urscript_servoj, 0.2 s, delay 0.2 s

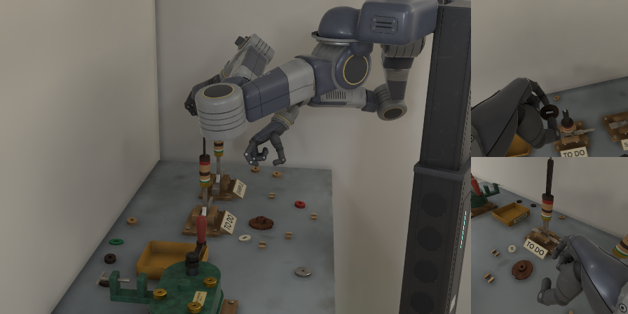R joints 62 40 -100 102 66 -55 5, 374 -12 134, -33 38 -86, 76 65 0, 24, tips 16 20 106, 16 74 108, 7 43 74, -10 40 66, -21 39 60. L joints 60 79 -85 130 43 -88 108, 447 176 317, 23 -33 -91, -83 -56 0, 14, tips 17 -26 107, 17 -65 108, 7 -45 63, -10 -43 56, -22 -42 51. Torso joints 660. Base. Camera -434 1482 782, 49 -80 -34, -85 -52 1
servoj([1.0735, 0.6954, -1.7390, 1.7867, 1.1558, -0.9514, 0.0949]) # right
rq_move(192) # right
set_thumb([0.016, 0.020, 0.106]) # right
set_index([0.016, 0.074, 0.108]) # right
set_middle([0.007, 0.043, 0.074]) # right
set_ring([-0.010, 0.040, 0.066]) # right
set_little([-0.021, 0.039, 0.060]) # right
servoj([1.0456, 1.3726, -1.4788, 2.2718, 0.7504, -1.5415, 1.8815]) # left
rq_move(218) # left
set_thumb([0.017, -0.026, 0.107]) # left
set_index([0.017, -0.065, 0.108]) # left
set_middle([0.007, -0.045, 0.063]) # left
set_ring([-0.010, -0.043, 0.056]) # left
set_little([-0.022, -0.042, 0.051]) # left
set_torso([0.660])
set_base([0.000, 0.000, 0.0000])

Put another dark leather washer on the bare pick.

set_thumb([0.016, 0.019, 0.106]) # right
set_ring([-0.010, 0.040, 0.065]) # right
servoj([0.9232, 1.3671, -1.4775, 2.1988, 0.7164, -1.5911, 1.9506]) # left
rq_move(255) # left
set_thumb([0.017, -0.031, 0.105]) # left
set_index([0.019, -0.058, 0.105]) # left
set_base([0.000, 0.000, 0.0001])
